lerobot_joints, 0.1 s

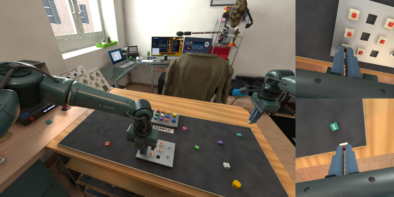R joints 92 50 -94 50 -87 88 -77, 563 -478 109, 0 0 -100, 97 -23 0, 5. L joints 102 16 -117 99 -81 66 64, 422 31 47, 0 0 -100, -25 -97 0, 5. Torso joints 366. Base. Camera 119 3 496, 84 3 -53, 3 -100 0
{"right_j1.pos": 91.6, "right_j2.pos": 50.5, "right_j3.pos": -94.5, "right_j4.pos": 50.1, "right_j5.pos": -87.1, "right_j6.pos": 88.2, "right_j7.pos": -76.9, "right_grip.pos": 5, "left_j1.pos": 102.4, "left_j2.pos": 15.6, "left_j3.pos": -116.8, "left_j4.pos": 98.9, "left_j5.pos": -80.7, "left_j6.pos": 65.5, "left_j7.pos": 63.7, "left_grip.pos": 5, "t1.pos": 366.4, "forward.pos": 0.0, "left.pos": 0.0, "turn_left.pos": 0.0}

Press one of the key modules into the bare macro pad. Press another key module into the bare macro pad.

{"right_j1.pos": 91.5, "right_j2.pos": 50.4, "right_j3.pos": -94.5, "right_j4.pos": 50.0, "right_j5.pos": -87.1, "right_j6.pos": 88.1, "right_j7.pos": -76.9, "right_grip.pos": 0, "left_j1.pos": 102.4, "left_j2.pos": 15.6, "left_j3.pos": -116.8, "left_j4.pos": 98.8, "left_j5.pos": -80.6, "left_j6.pos": 65.6, "left_j7.pos": 63.6, "left_grip.pos": 18, "t1.pos": 366.7, "forward.pos": 0.1, "left.pos": 0.3, "turn_left.pos": 0.0}
